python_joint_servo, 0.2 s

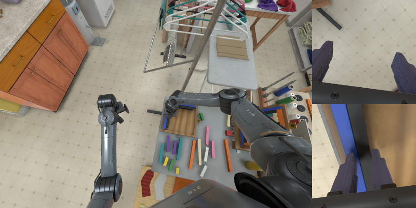R joints 46 32 -92 70 -51 -24 -25, 410 -224 934, 0 0 -100, -57 -82 0, 25. L joints 16 -5 -18 87 3 -104 16, 502 100 1129, 0 0 -100, 0 100 0, 94. Torso joints 756. Base. Camera 211 -23 1863, 33 -15 -93, -41 -91 0
right.servo_j([0.809, 0.564, -1.610, 1.226, -0.896, -0.427, -0.443])
right.gripper.move(0.025)
left.servo_j([0.277, -0.080, -0.311, 1.520, 0.046, -1.808, 0.276])
left.gripper.move(0.094)
torso.move(0.756)
base.move(0.000, 0.000, 0.000)

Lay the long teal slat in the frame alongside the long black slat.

right.servo_j([0.811, 0.603, -1.602, 1.315, -0.924, -0.460, -0.401])
